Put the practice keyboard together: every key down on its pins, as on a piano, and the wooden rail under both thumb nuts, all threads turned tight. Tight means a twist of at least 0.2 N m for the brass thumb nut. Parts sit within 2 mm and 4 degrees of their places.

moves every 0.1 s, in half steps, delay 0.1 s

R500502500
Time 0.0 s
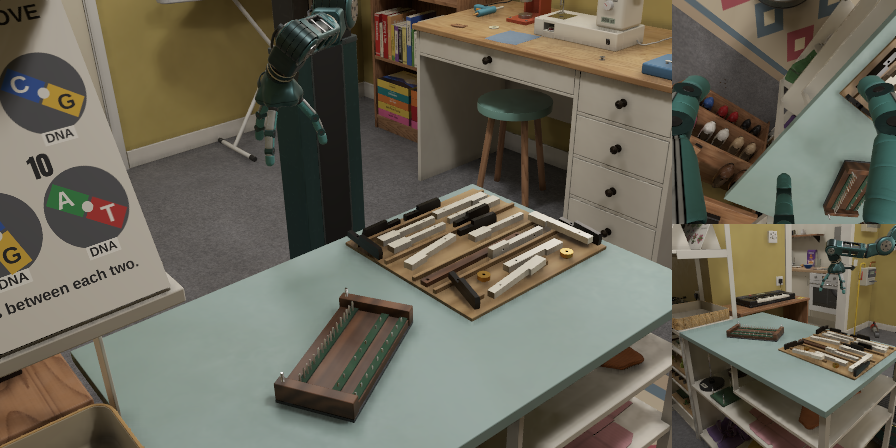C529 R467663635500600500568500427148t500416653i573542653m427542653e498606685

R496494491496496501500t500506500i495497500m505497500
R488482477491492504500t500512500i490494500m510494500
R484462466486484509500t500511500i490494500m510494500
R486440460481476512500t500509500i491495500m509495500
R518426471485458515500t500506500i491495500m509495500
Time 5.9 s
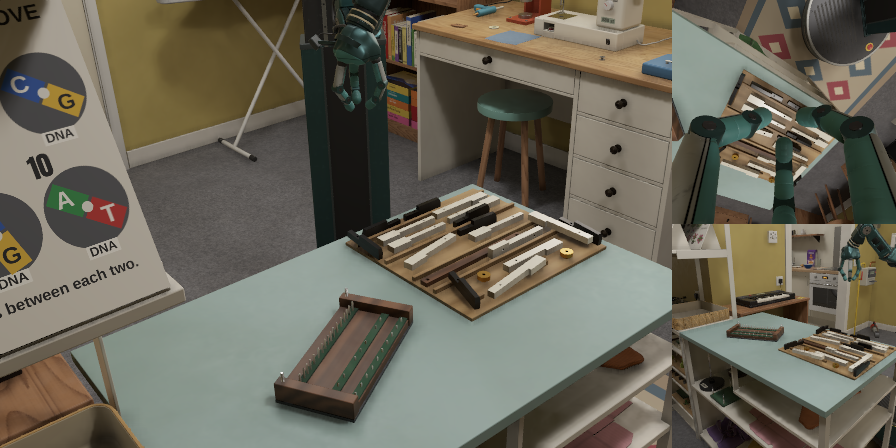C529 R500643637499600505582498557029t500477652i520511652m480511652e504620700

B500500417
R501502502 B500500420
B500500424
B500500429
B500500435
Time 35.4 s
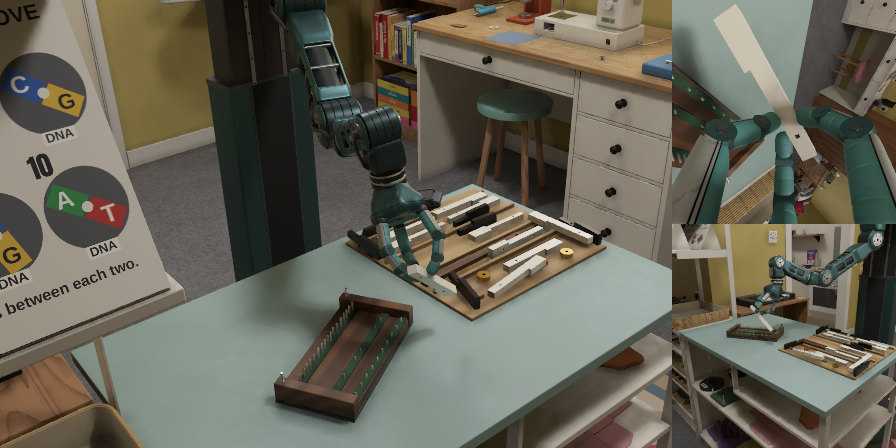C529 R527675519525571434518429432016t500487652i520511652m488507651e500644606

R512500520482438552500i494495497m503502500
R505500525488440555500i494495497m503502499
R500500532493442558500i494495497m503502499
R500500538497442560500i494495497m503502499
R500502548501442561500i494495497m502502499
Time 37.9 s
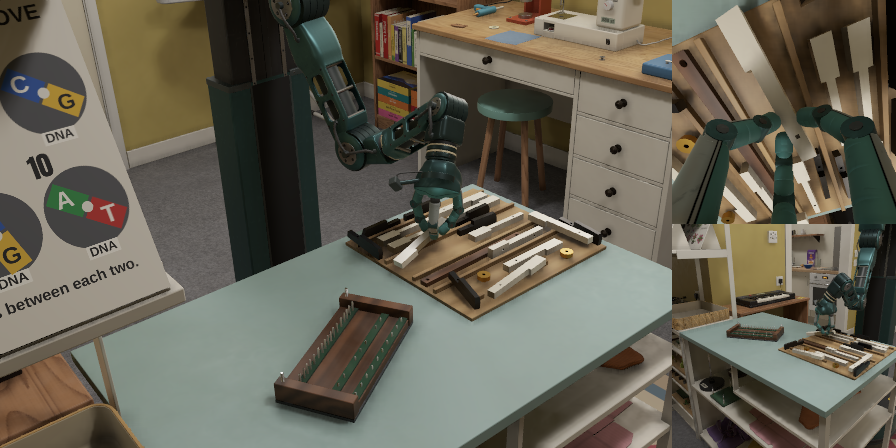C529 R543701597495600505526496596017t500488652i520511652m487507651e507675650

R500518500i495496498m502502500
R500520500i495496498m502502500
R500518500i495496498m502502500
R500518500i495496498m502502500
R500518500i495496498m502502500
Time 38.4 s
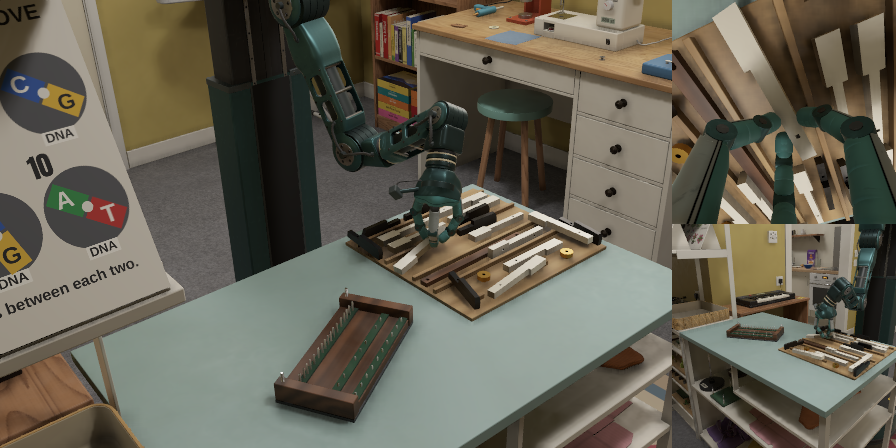C529 R543705597495600505526496596017t500488652i520511652m487507652e506675651

R500520498t500501500i495496498m502502500
R500518500i495496498m502501500
R500516500i494496498m502501500
R500512500i494496497m502501499
Ri494496497m503501499
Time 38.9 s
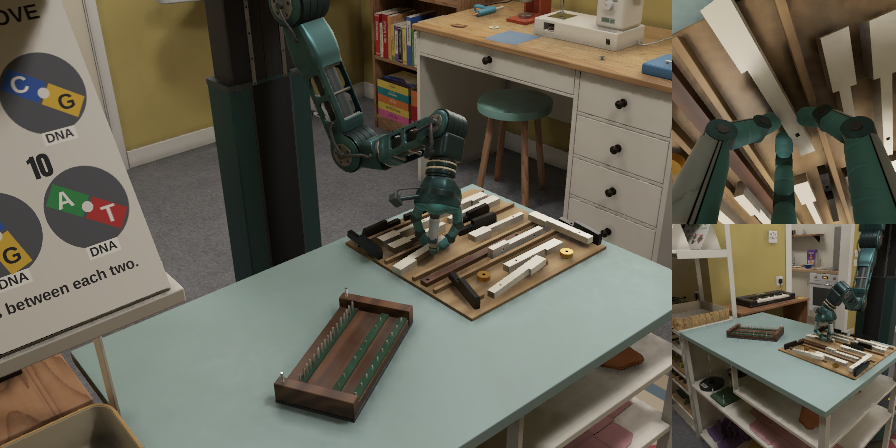C529 R543709597495600505526496596017t500488652i520511652m487508652e505676652

R500504500i495496498m503501499
Ri496496498m502501499
Ri496496498m502501499
Ri495496498m502501500
Ri495496498m502501500
Ri496497498m502501499
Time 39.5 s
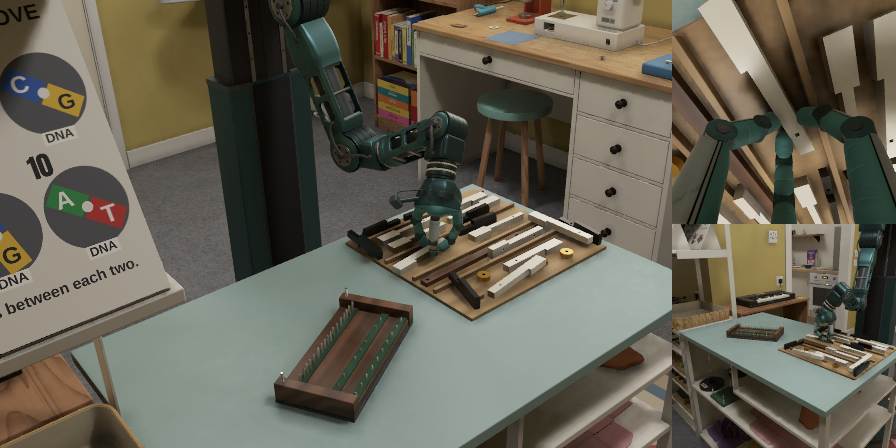C529 R543709597495600505526496596017t500488652i520511652m487508652e505676652

Rt500501500i499499500m501500500
Rt500499500i501500500m499500500
Rt500498500i501501500m499501500
Rt500497500i502501500m498501500
Rt500497500i502501500m497502500
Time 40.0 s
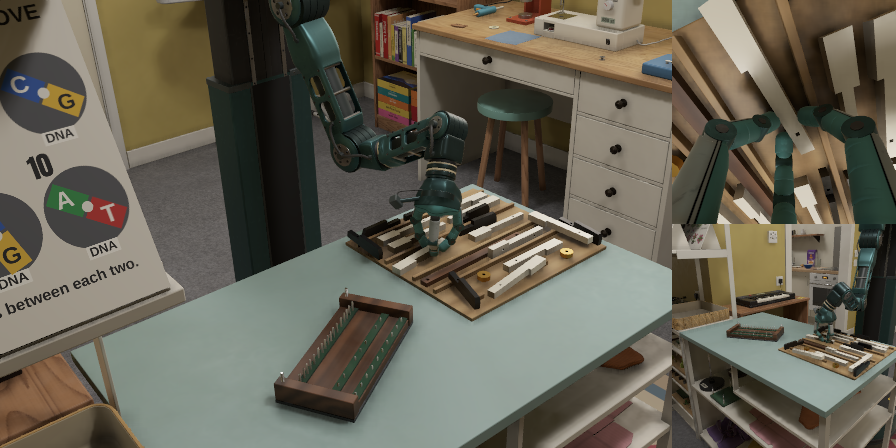C529 R543709597495600505526496596020t500486652i521512652m486508652e505676652

Rt500493500i505503500m494503500
Rt500492500i506504500
Rt500493500i507504500
Ri508504501m498501501
Ri508505501
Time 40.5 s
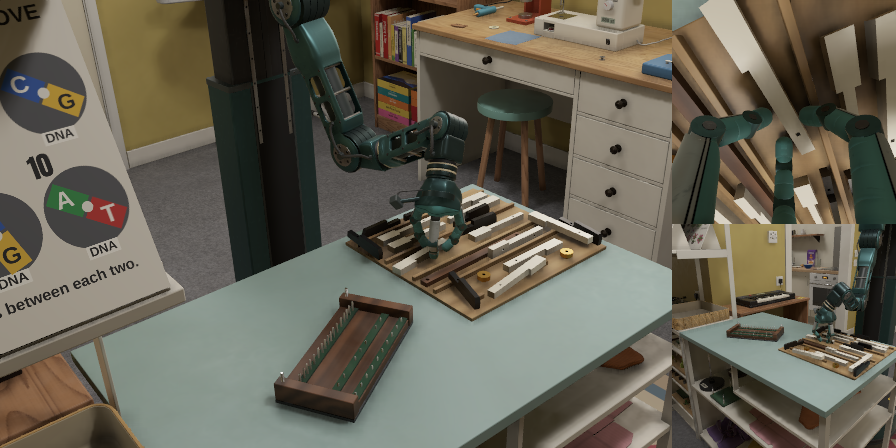C529 R543709597495600505526496596032t500477652i523513651m481511652e505676652

R498498502i508505502
R498494504i509505502
R498486502
R500484502i506504502
R500488500i500500501
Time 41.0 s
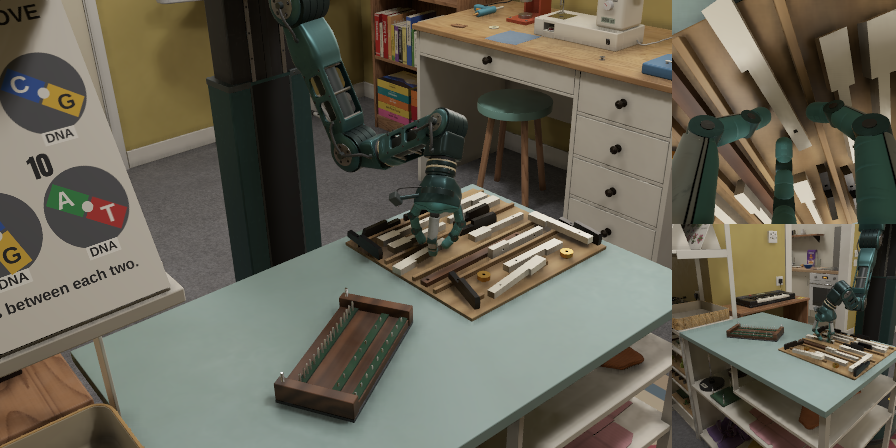C529 R543707597495600505526496596039t500476652i531518653m480512653e505676652

Ri494497500
Ri492495499
Ri493496499
R500500498i494497500
R498490498
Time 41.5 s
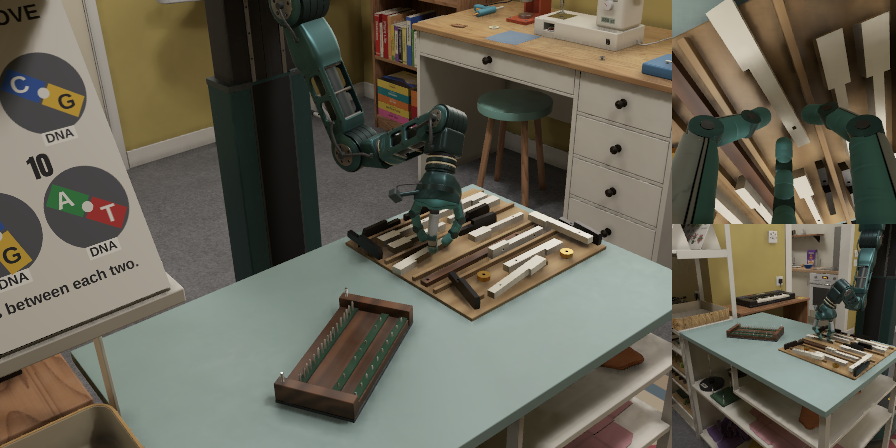C529 R543706597495600505526496596033t500476652i523514652m480512653e505676651

R495480495500502500500i497498500
R486480486500504500500
R476488479498506498500
R474494479498506498500
R478500483498504500500
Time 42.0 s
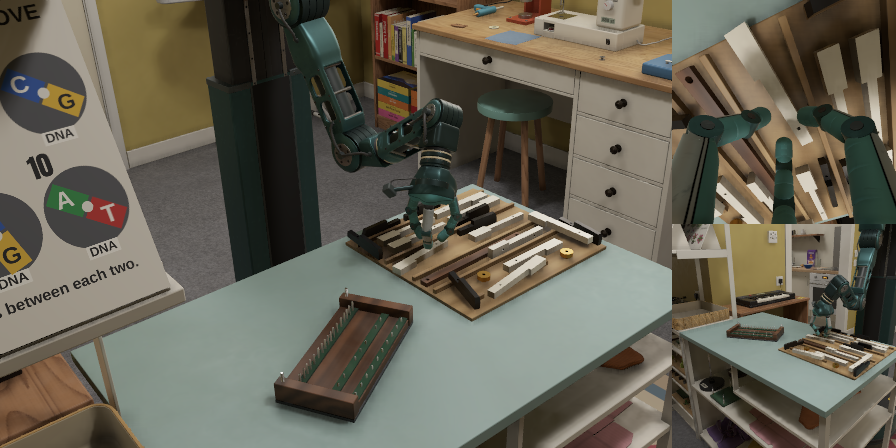C529 R539702594496600504530497595030t500476652i521512653m480512653e505675649

hold
R496502498
hold
hold
hold
R500518500
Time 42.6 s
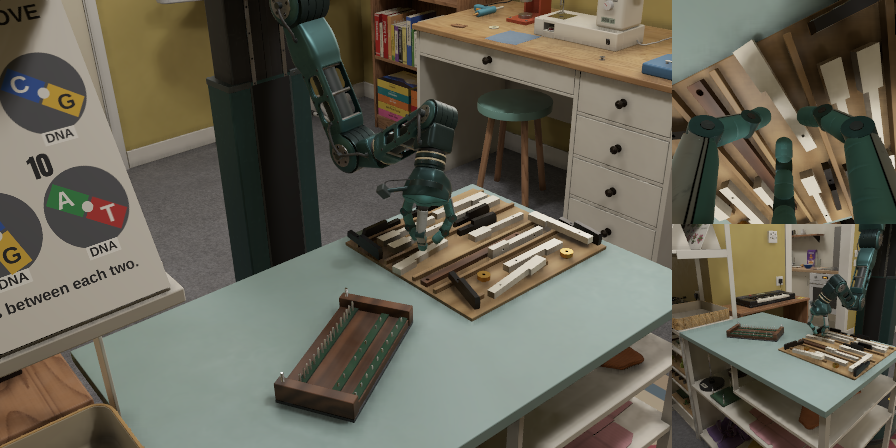C529 R537702593496600504530497595030t500476652i521512653m480512653e504675649

R500532500
R500536502
R500526500
R500520500
R498514500
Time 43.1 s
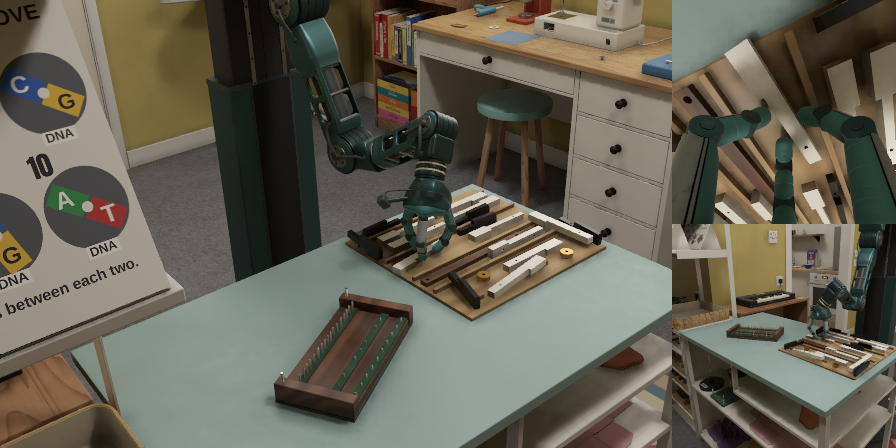C529 R537708593496600504530497595030t500476652i521512653m480512653e503676651

R500510500
R500506500
hold
hold
Rt500504500i496497500m505497500
hold
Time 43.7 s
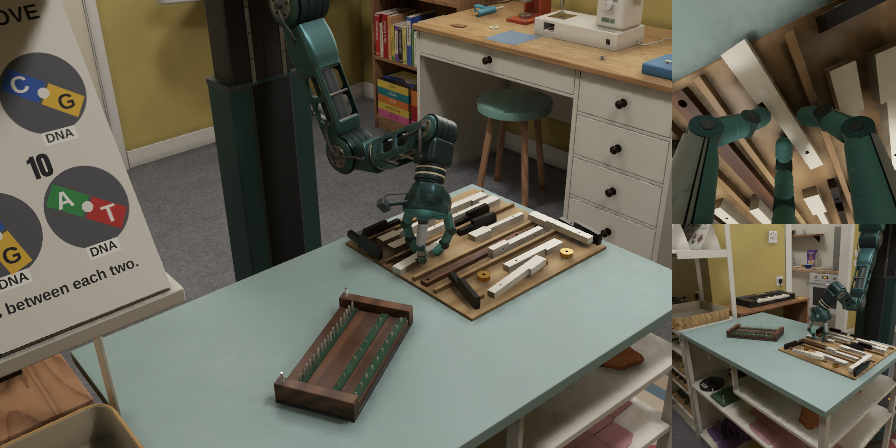C529 R537709593496600504530497595029t500477652i520512653m480511653e502676651

Rt500504500i496497500m505497500
Rt500504500i500500499m506497499
R500504500t500505500i500500499m501499499
Rt500505500
Rt500505500
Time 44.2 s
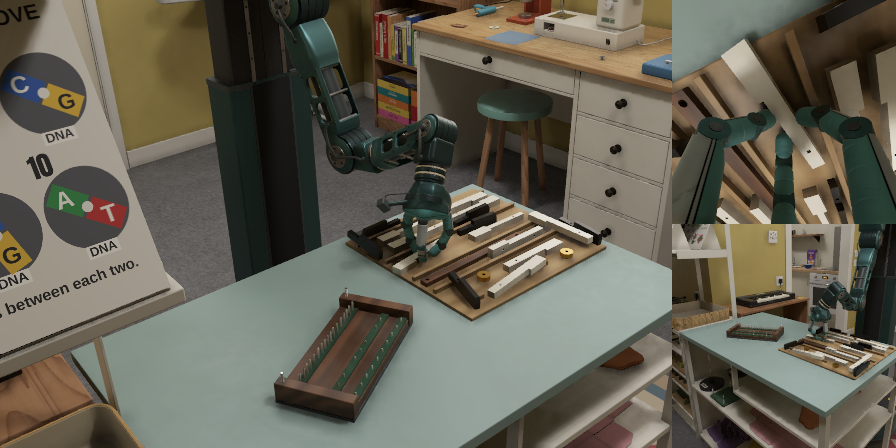C529 R537709593496600504530498595021t500483653i520511653m485509653e502677651

R500502500t500505500i499500500
Rt500506500
Rt500502499
Rt500503498i494496497m504497498
Rt500503497i492495496m506497497
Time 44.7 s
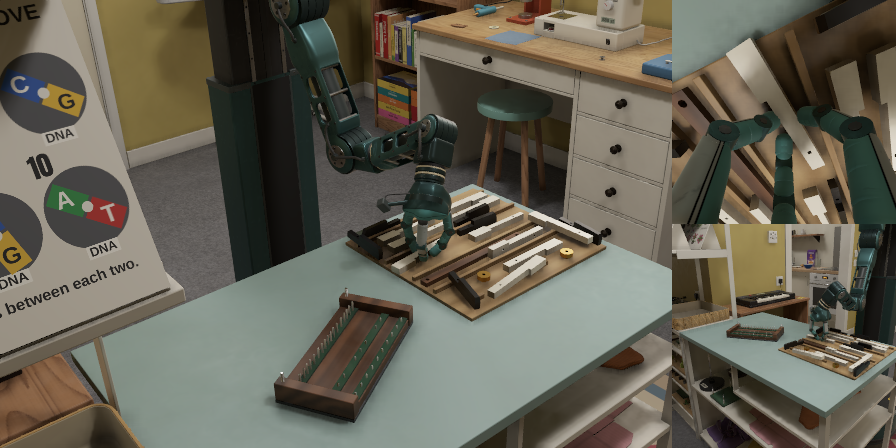C529 R537709593496600504530497595019t500487653i520512653m485509652e502677651

Rt500504498
Rt500504498i493496497
Rm503499500
hold
hold
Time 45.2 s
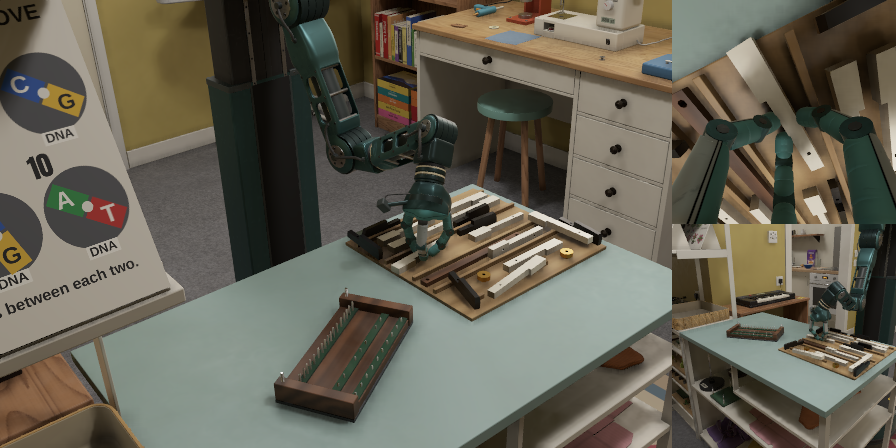C529 R537709593496600504530497595017t500487652i519511652m487507652e502677651

R500496500
R500492500
R500484500
R500476500
R500466500m503499498
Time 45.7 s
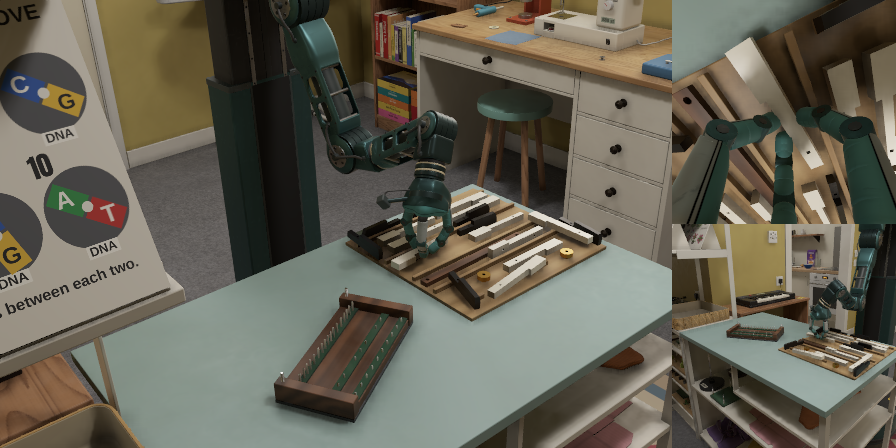C529 R537706593496600504530498595016t500487652i519511652m487507652e503676650

R500458498500502500500
R497442492498512500500
R495428477494526499500m503500499
R493430443484546498500m503500499
R491440408472562497500m503500499
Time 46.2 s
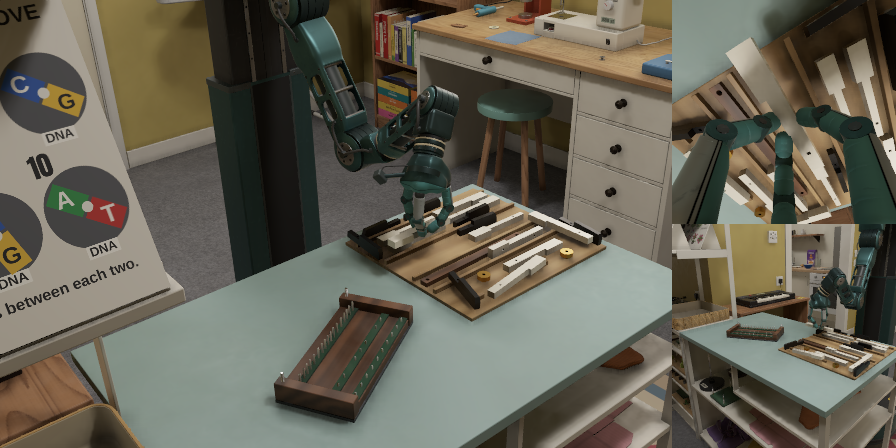C529 R536690587497600499547502588016t500487652i519511652m487507651e509671643

R485460387468574494500m503500499
R480478383469580488500m503500499
R476492380470580482500m503500499
R478496383471576476500i493495497m503500499
R481500387473574469500i493495497m503500499
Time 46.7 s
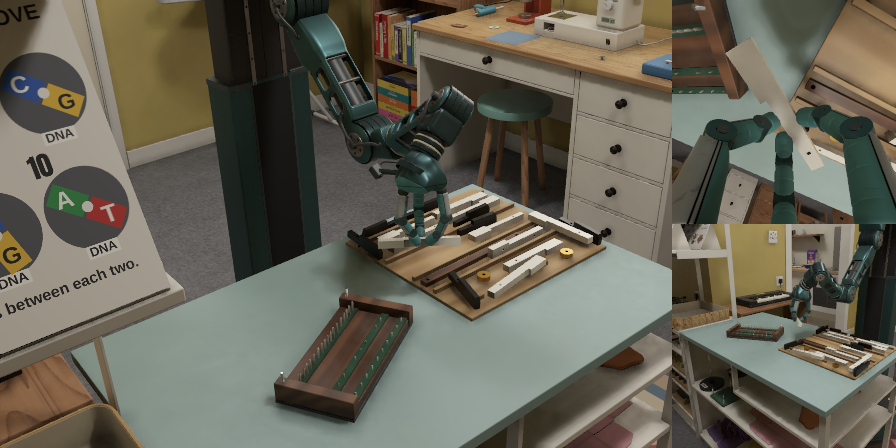C529 R531684557500597474592510537016t500487652i519511652m487507651e513660627

R489506392476574461500i493495497m503500499
R495510407479572455500i493495497m503501499
R499510419484570452500i493495497m503501499
R501510436488568448500i493495497m503501499
R502510448492570449500i493495497m503501499
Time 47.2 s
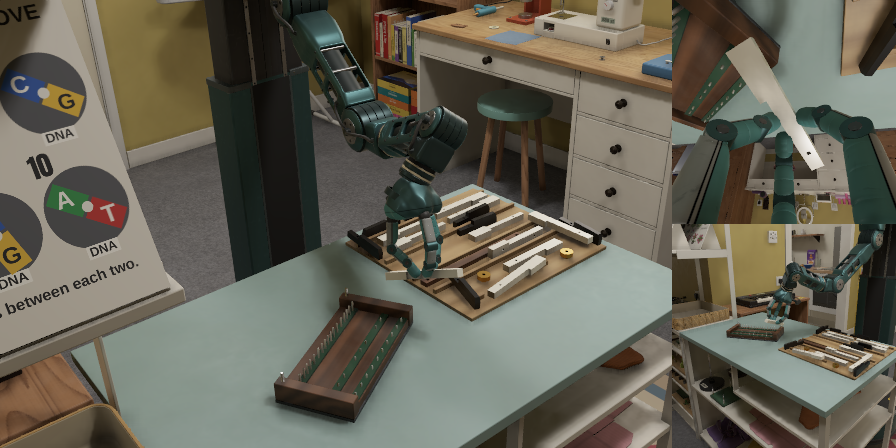C529 R530685533513588455593474476016t500487652i519511652m487507651e511646612

R499510460498572451500i493495497m503501499
R496510467504574452500i493495497m503501499
R491508477507574457500i493495497m503501499
R484508484513576459500i493495497m503501499
R477506493518576464500i493495497m503501499
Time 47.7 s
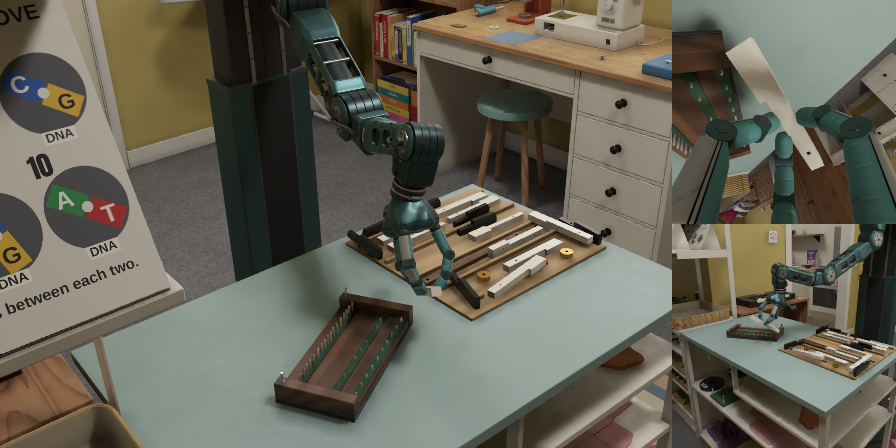C529 R528687525514584448543447427016t500487652i519511652m487507651e505637604

R472506501522576468500i493495497m503501499
R467506508527576473500i493495497m503501499
R462506514531578475500i493495497m503501499
R457502521533578480500i493494497m503501499
R455500527534576484500i493494497m503501499
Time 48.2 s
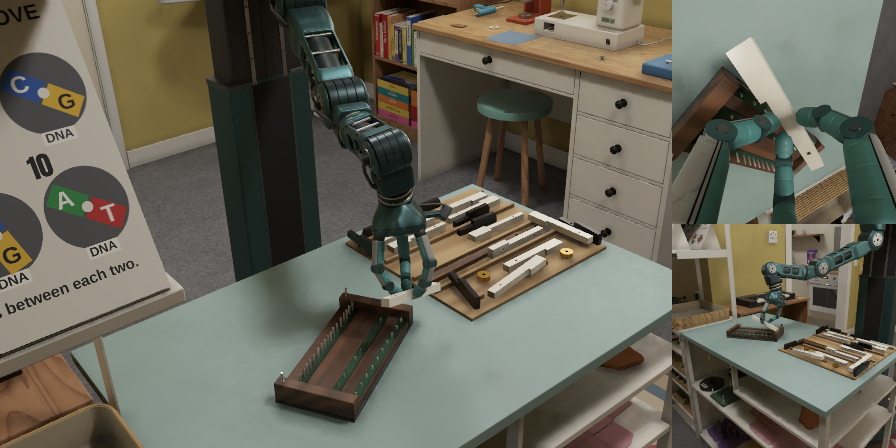C529 R519689528503593463473465410016t500487652i519511652m487507651e498629598

R452496529536578486500i493494497m503501499
R452496529536578488500i493494497m503501499
R453496521529578491500i493494497m503501499
R458498511523578493500i493494497m503501499
R468500494513572493500i493494497m503501499
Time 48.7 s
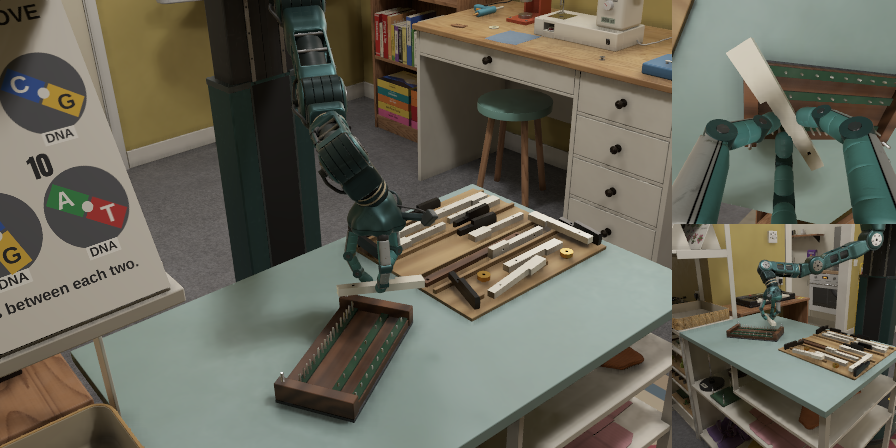C529 R508687535496599490418492444016t500487652i519511652m487507651e488629596

R478502479503566494500i493494497m503502500
R483502474496556496500i493494497m503502500
R487504476496546496500i493494497m503501500
R492506483498532498500t500503499i493494497m504501499
R495510487498520498500i493494497m504501499
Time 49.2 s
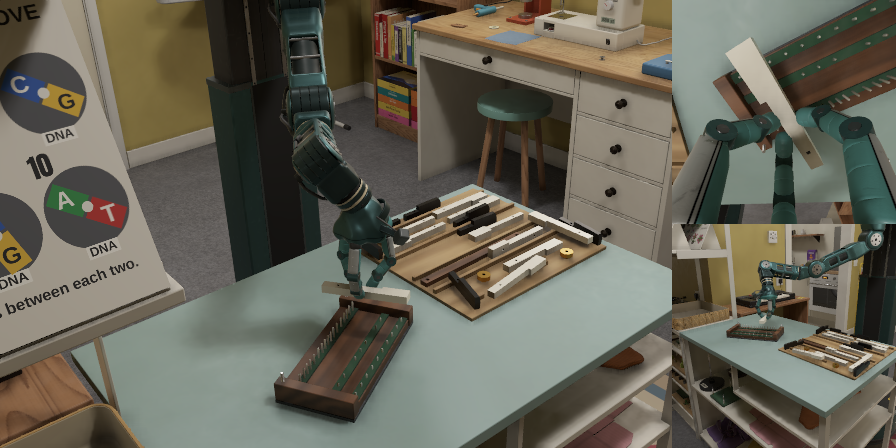C529 R503688530497600493401496486017t500487652i519511653m487507652e484633597

R499508494498510500500i493494497m503501499
Ri493494497m503501499
R500502500i493494497m503501499
Ri493494497m503501499
R500504500i493494497m503501499
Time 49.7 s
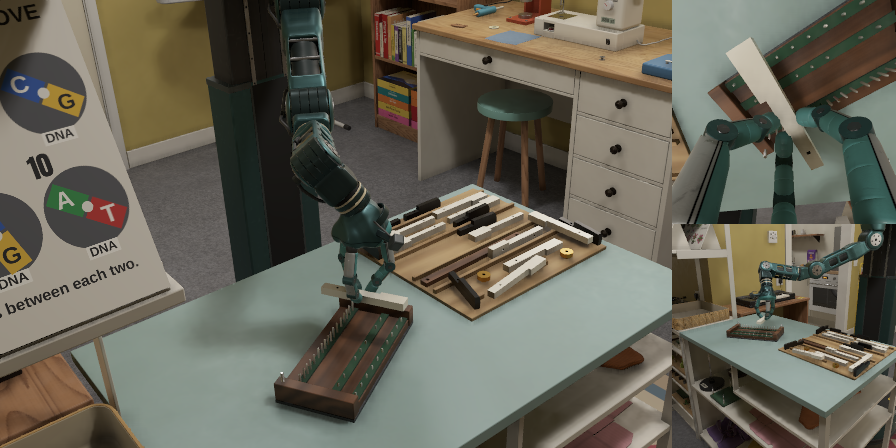C529 R503689529497600492401496491017t500487652i519511653m487507652e484634598

R500512500i493494497m503501499e500510500
R500528500i493494497m503501499e500526500
R500542500i493494497m503501499e500540500
R500546498i493494497m503501499e500544500
R500540498i493494497m503501499e500538498
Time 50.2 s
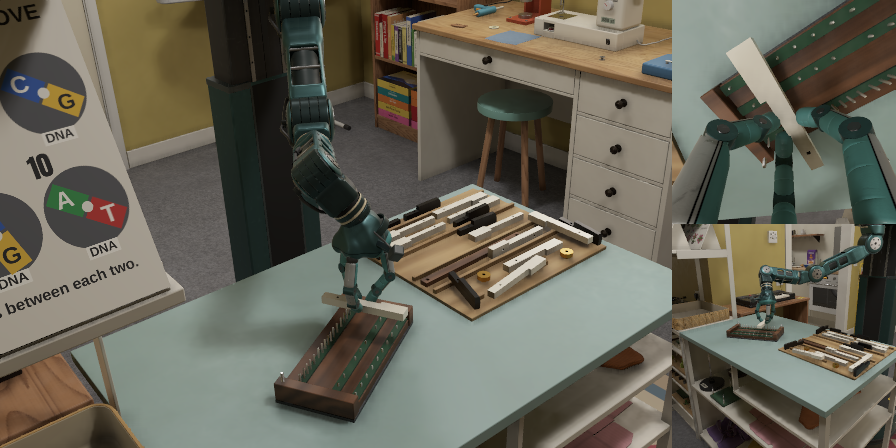C529 R503696529497600492401496491017t500487652i519511653m487507652e484641598

R500524500i493494497m503501499e500524500
Ri493494497m503501499
Ri493494497m503501499
Ri493494497m503501499
Ri493494496m503502499
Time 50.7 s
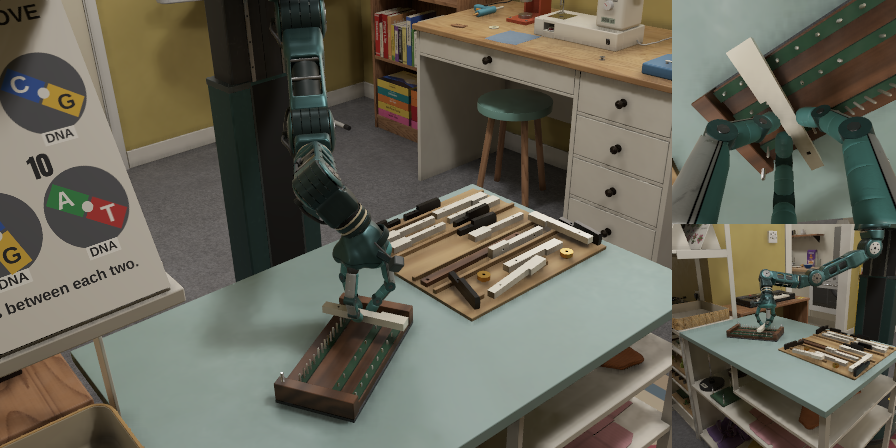C529 R503698529497600492401496491017t500487652i519511653m487507652e484644598

Ri493494496m503502499
R502504500500498500500i493494496m503501499
R502506500i494494497m503501499
R504506500502496500500i494494497m503501499
R504506500502494500500i494494497m503501499
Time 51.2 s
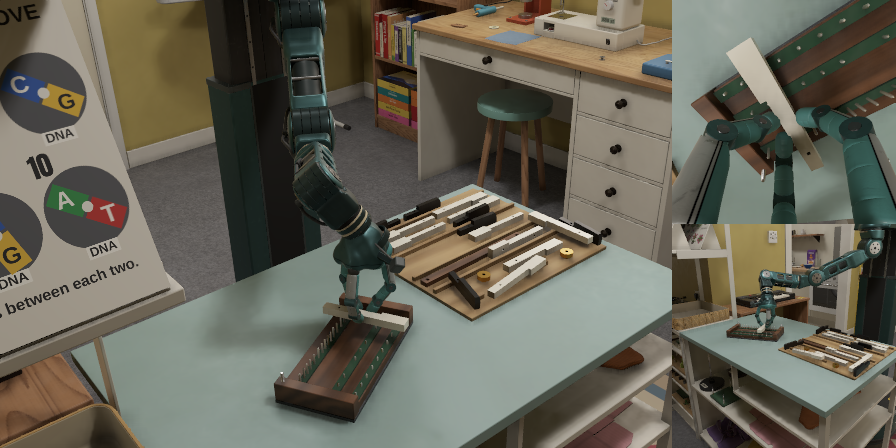C529 R503699529497600493401496489017t500487652i519511652m487507651e484643597

R504506500i494494497m503501500
R502508500i494494497m503501500
R500510500i494494497m503501499
R500510500i494494497m503501499
R498510500i494494497m503501499
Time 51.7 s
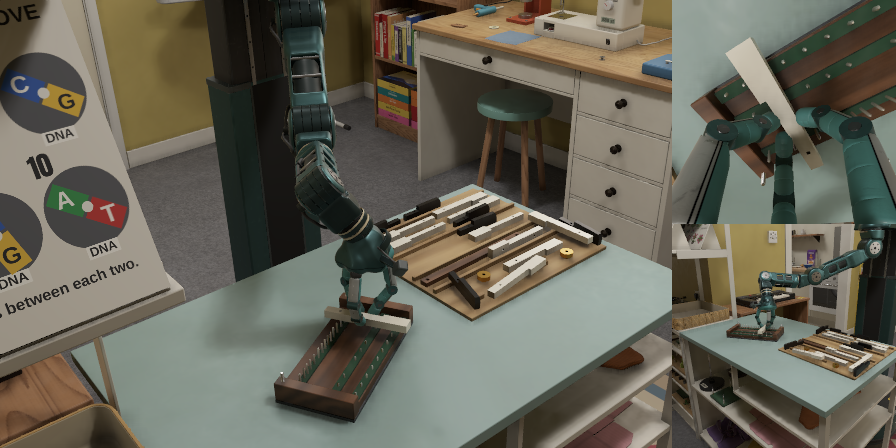C529 R504701529497600493401496487017t500487652i519511652m487507652e484642597

R500512500i494494497m503501499
R500510500i494494497m503501499
Ri494494497m503501499
Ri494494497m503501499
Ri494494497m503501499
Ri494494497m503501499
R500504498i494494497m503501499
R500508498i494494497m503502499
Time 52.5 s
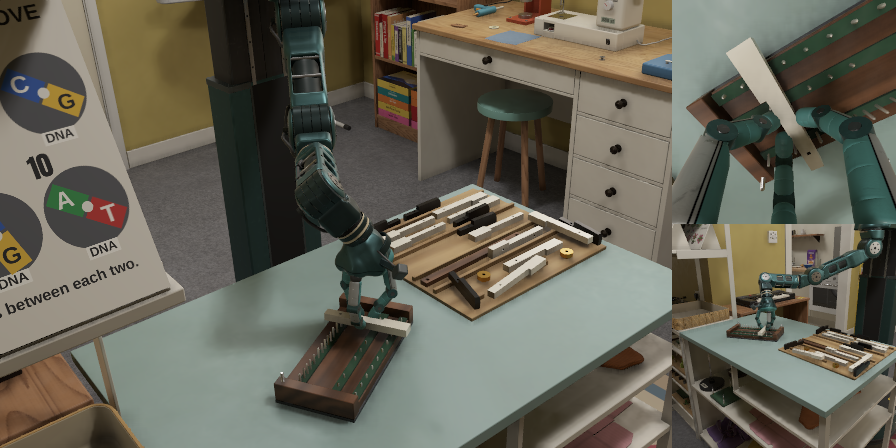C529 R504702529497600493401496487016t500487652i519511652m487507651e484641597

R500512500i494494497m503502499
R500514500i494494497m503501499
R500510500t500502500i497497499m501501500
Rt500499500i501500500
Rm499501500
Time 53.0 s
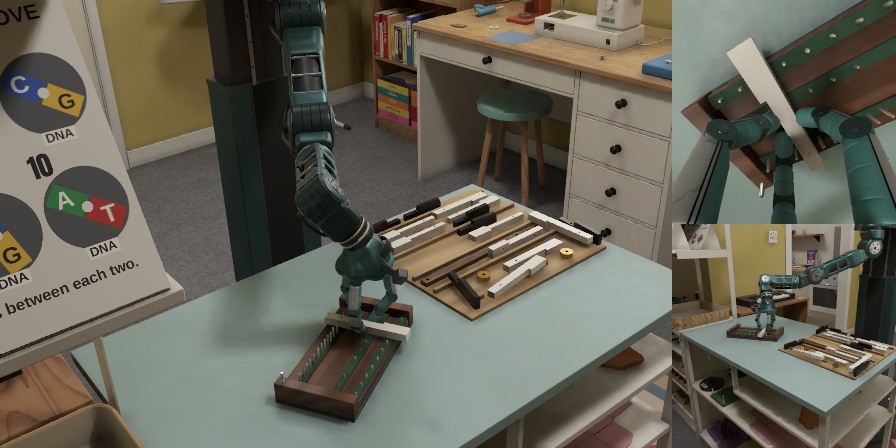C529 R504704529497600493401496487017t500487653i520511653m487508651e484641596

Rt500498500i501501500m498501500
Rt500498500i501501500m497502500
Rt500496499i503501499m497502500
Rt500489500i504503500m495503501
Rt500488500i503502500
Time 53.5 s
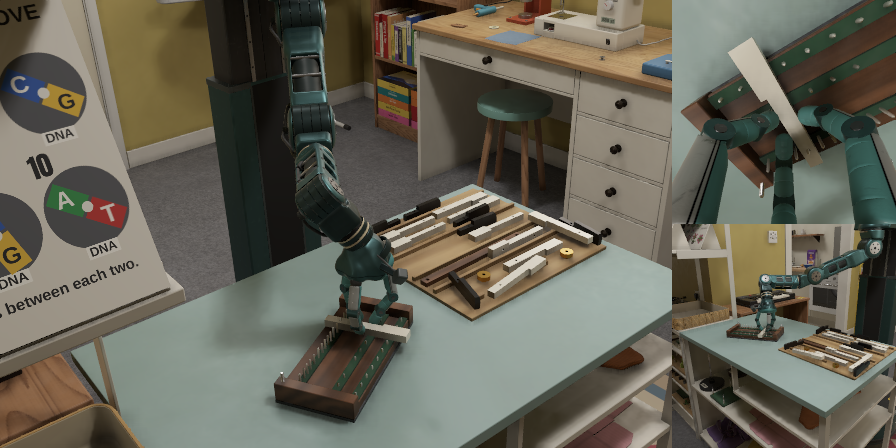C529 R504704529497600493401496487023t500484652i522513652m484509651e484641596

Rt500489501i501500500m496502501
Rt500498500i498499500
R500500500t500502500i496498500
R500496500
R500490500
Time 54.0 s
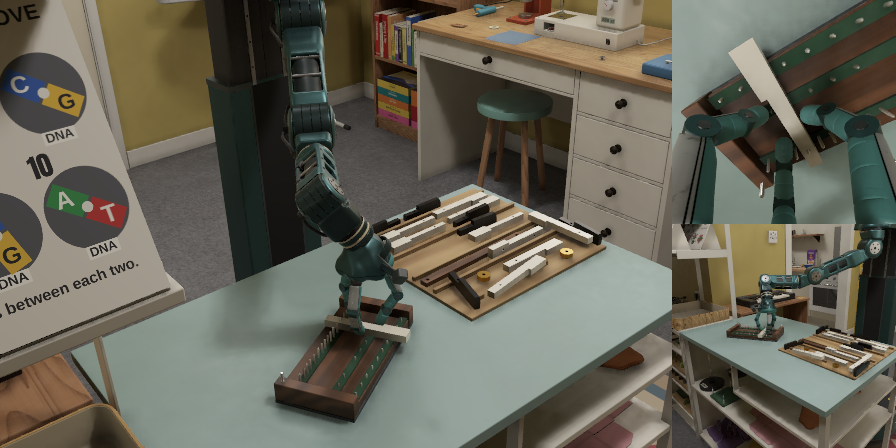C529 R504704529497600493401496487033t500475652i522513653m480512652e484641597

R500484500
R500486500
R500494500
R500500500
hold
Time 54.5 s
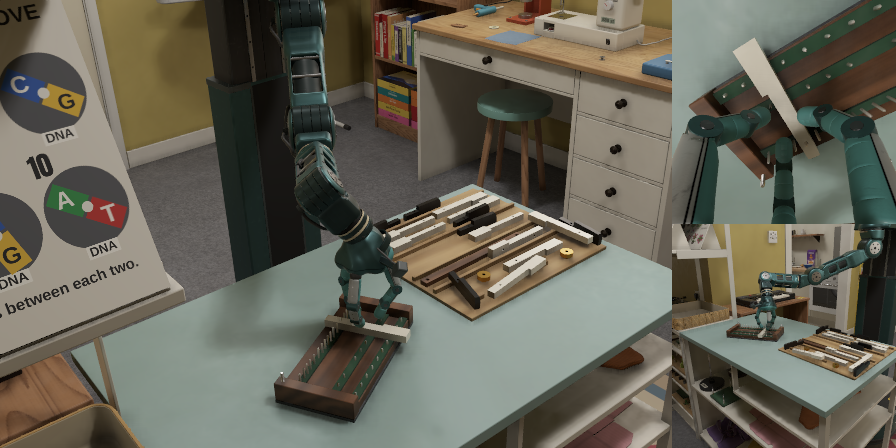C529 R504701529497600493401496487031t500476652i521512653m480512652e484642597

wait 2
R500500500
R500490500e500484498
R500474500e500466498
R500458500e500450498
R500450500e500450498
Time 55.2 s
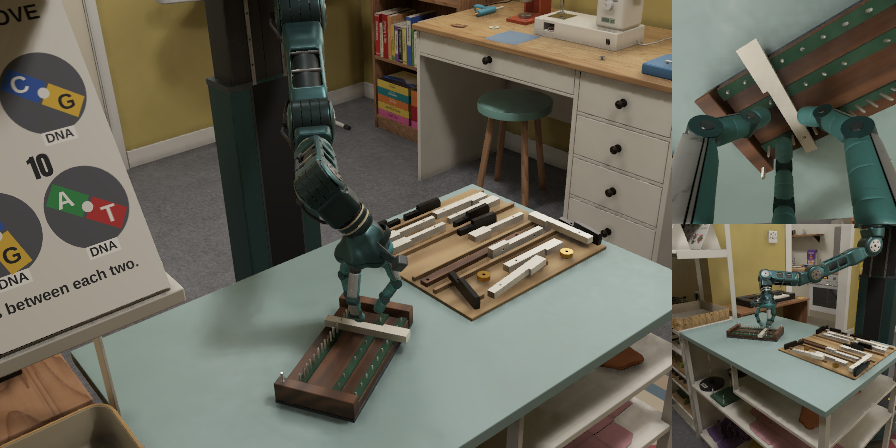C529 R504696529497600493401496487031t500476652i521512653m480512652e484636597

R500448500e500452498
R500454500e500452500
R500470500e500460500
hold
R500500500
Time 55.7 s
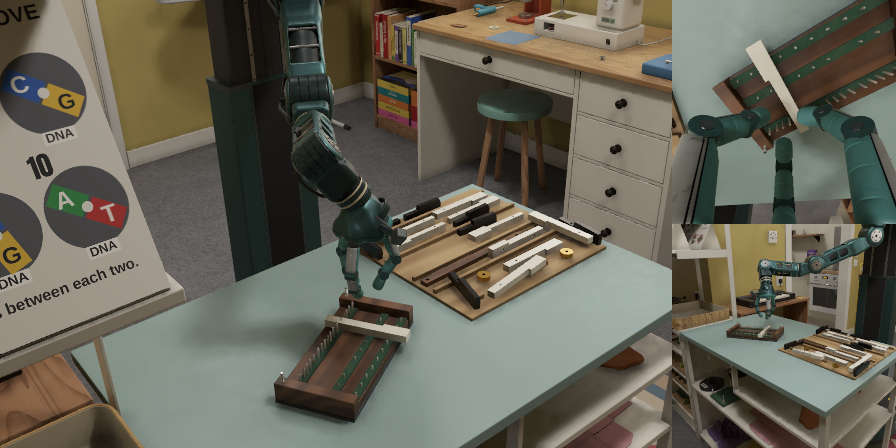C529 R504686529497600493401496487031t500476652i521512653m480512652e484626597

hold
hold
hold
R503500508502488500500t500503500i497498500m502499500
R506502517502476500500t500502499i496498498m503498498
R511502527502462502500t500504499i494496498m506497498
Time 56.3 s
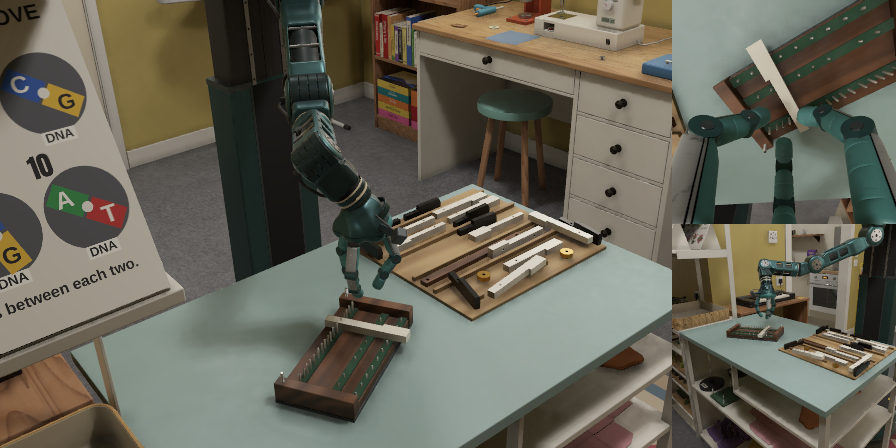C529 R504686530497600494402496482029t500477652i520511653m480511652e484626597

R516502532502450504500t500501500i499499500m501500500
R525502529495438505500t500503499i496498499m503498499
R532504518487430505500t500500501i502501501m498501501
R545506497475428505500t500501500i498499500m502499500
R553506476463430506500t500499501i502501501m498501501
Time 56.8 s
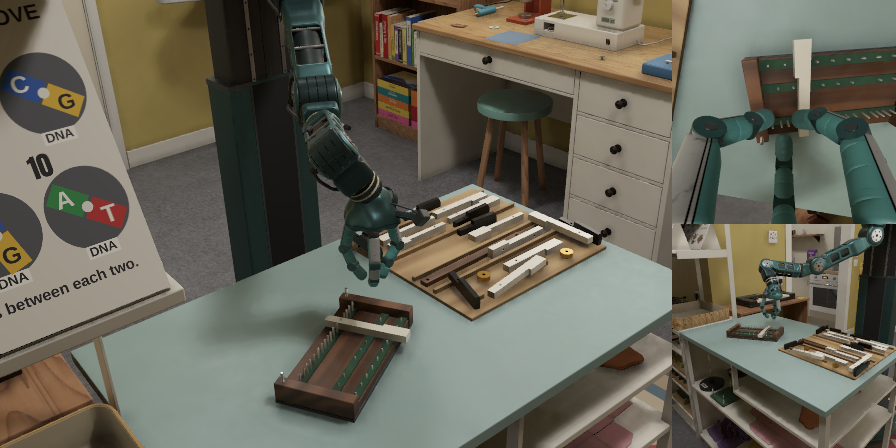C529 R510686536498599486423490437022t500480652i516509651m483510651e490629598

R558504471459430509500i502501501
R556502472456430513500
R551500480458430515500
R544498485461430520500
R537494490465430524500
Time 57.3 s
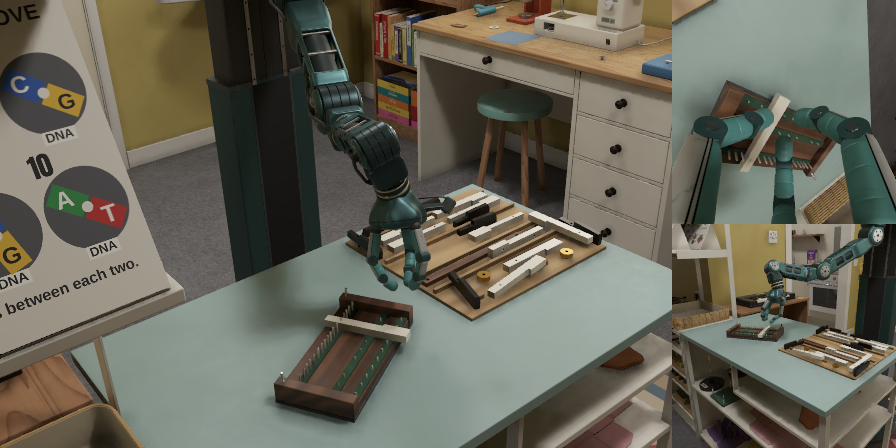C529 R524686528508588453475456414024t500479652i518510653m482510652e499637604

R535494496466428528500
R528494503472430533500
R521494509475430537500
R514494514479432542500
R510496521483432544500
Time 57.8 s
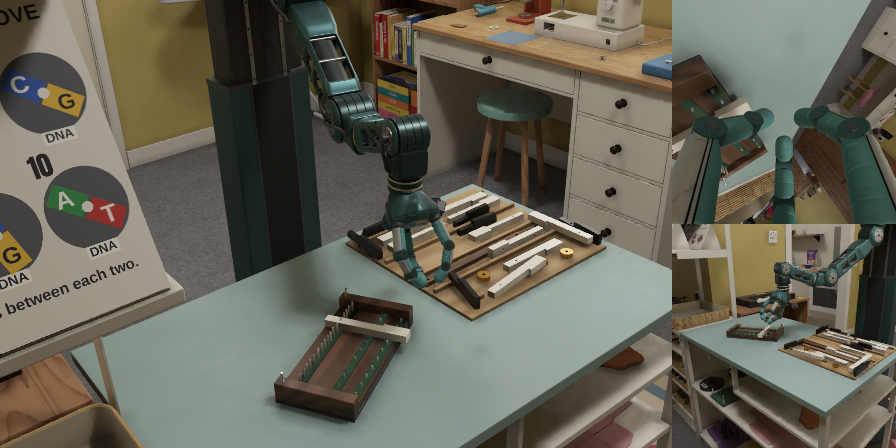C529 R531684528520578441542438433025t500479652i518510653m482510652e504644612

R505496529488434549500
R500496536494436552500
R497494546498436554500
R494494554502438555500
R494496568507438557500
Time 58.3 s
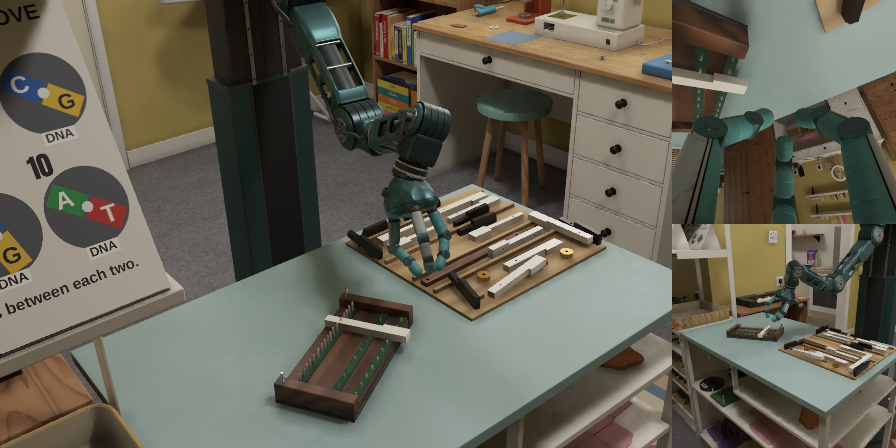C529 R531682537518582446591465477025t500479652i518510653m482510652e508652621

R497494578512440556500
R501494593514438554500
R508498606518436548500
R516502619521432543500
R524504626522430535500
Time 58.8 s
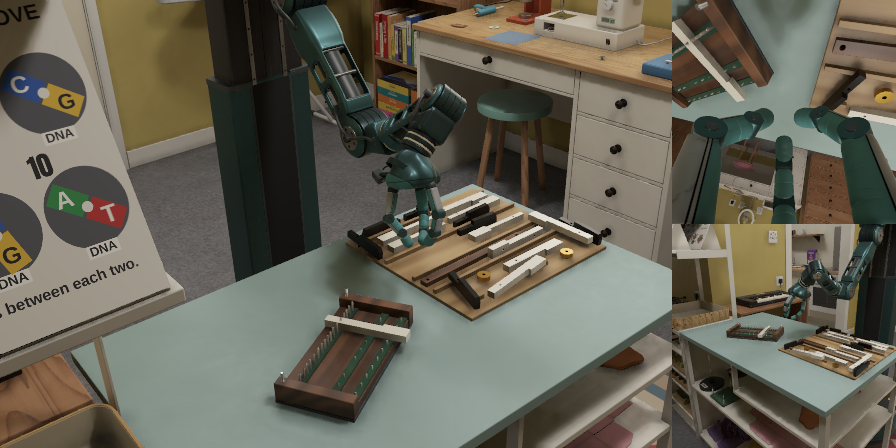C529 R531680561503593463595509531025t500479652i518510653m482510652e511661636

R527508628523426527500
R529514628526426521500
R528528624526428515500
R523540615527434511500
R510552600527452507500
